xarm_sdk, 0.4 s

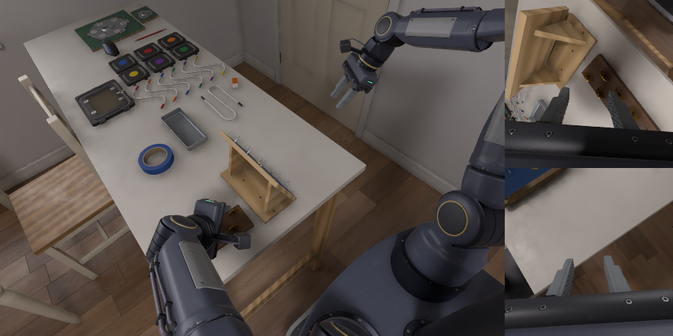R 509 -306 145, 25 43 -87, 87 -50 0, 42. L 405 186 148, 35 -47 -81, -47 67 -58, 54. Camera 86 275 749, 52 -31 -80, -62 -78 -10
right.set_servo_cartesian([508.9, -305.8, 144.8, 179.8, -30.1, 60.1])
right.set_gripper_position(321)
left.set_servo_cartesian([404.5, 185.5, 148.4, -144.4, 0.8, -144.5])
left.set_gripper_position(417)

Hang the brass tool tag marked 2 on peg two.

right.set_servo_cartesian([509.0, -305.7, 144.7, 179.8, -30.1, 60.1])
left.set_servo_cartesian([417.7, 182.5, 126.3, -153.2, 14.4, -155.0])
left.set_gripper_position(371)
